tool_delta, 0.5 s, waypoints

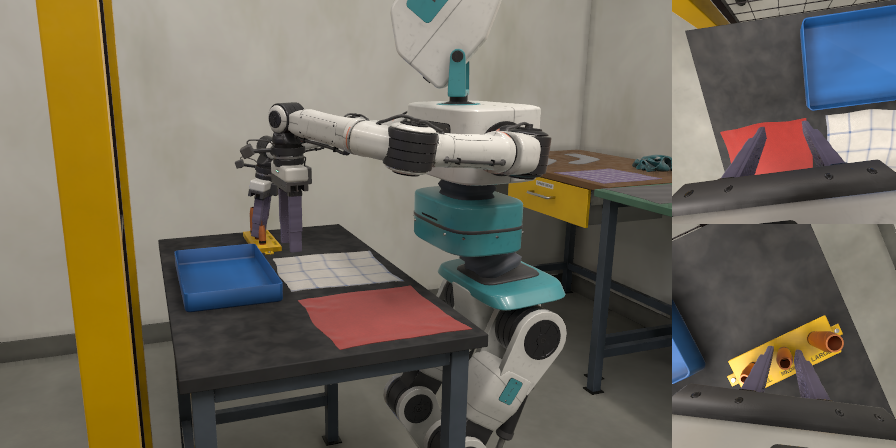R -240 473 1849, -17 98 5, 28 0 96, 39. L -100 352 1284, 0 100 0, -32 0 95, 67. Base. Camera 1313, 0 24 97, 100 1 0

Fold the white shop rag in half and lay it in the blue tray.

R502500486499499506500 L491508506500500491488 B500500500
